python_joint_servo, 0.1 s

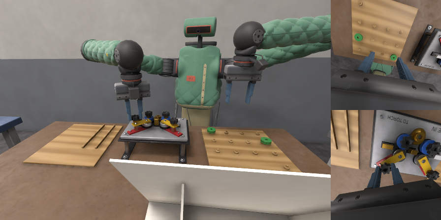R joints 110 40 -103 95 105 -89 -160, 824 -185 141, 0 0 -100, -54 84 0, 27. L joints 123 44 -110 110 -68 86 69, 707 172 189, 0 0 -100, 14 -99 0, 60. Torso joints 533. Camera 1300 44 376, -90 -22 -38, -23 97 -1
right.servo_j([1.917, 0.701, -1.793, 1.658, 1.825, -1.547, -2.786])
right.gripper.move(0.027)
left.servo_j([2.142, 0.766, -1.922, 1.923, -1.182, 1.492, 1.212])
left.gripper.move(0.060)
torso.move(0.533)

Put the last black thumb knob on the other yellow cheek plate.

right.servo_j([1.910, 0.703, -1.788, 1.660, 1.819, -1.548, -2.829])
right.gripper.move(0.000)
